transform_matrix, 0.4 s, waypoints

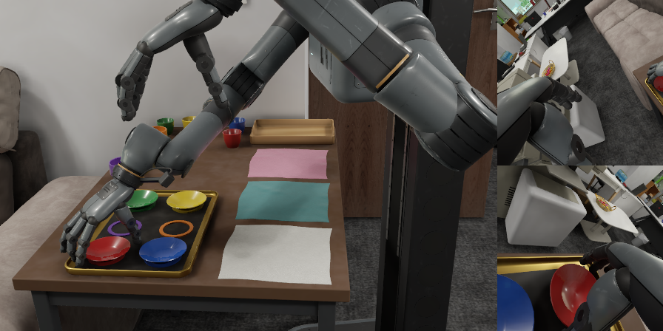R 593 171 23, 6 -2 -100, 85 52 4, 96, tips 18 -15 121, 30 110 121, 6 110 123, -20 123 112. L 415 442 389, 0 0 -100, -100 0 0, 96, tips 17 13 122, 29 -106 123, 6 -107 125, -18 -107 121. Base. Camera 377 1150 584, -7 -92 -38, -99 9 -4
right matrix: -0.520 0.852 0.061 0.593 0.853 0.522 -0.019 0.171 -0.048 0.042 -0.998 0.023; gripper: 0.096; thumb: 0.018 -0.015 0.121; index: 0.030 0.110 0.121; middle: 0.006 0.110 0.123; ring: -0.020 0.123 0.112
left matrix: 0.000 -1.000 0.000 0.415 -1.000 0.000 0.000 0.442 0.000 0.000 -1.000 0.389; gripper: 0.096; thumb: 0.017 0.013 0.122; index: 0.029 -0.106 0.123; middle: 0.006 -0.107 0.125; ring: -0.018 -0.107 0.121
base: 0.000 0.000 0.000

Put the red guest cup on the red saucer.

right matrix: -0.520 0.852 0.061 0.593 0.853 0.522 -0.019 0.172 -0.048 0.041 -0.998 0.027; thumb: 0.017 -0.017 0.119; index: 0.030 0.111 0.120; middle: 0.006 0.111 0.122; ring: -0.018 0.115 0.116
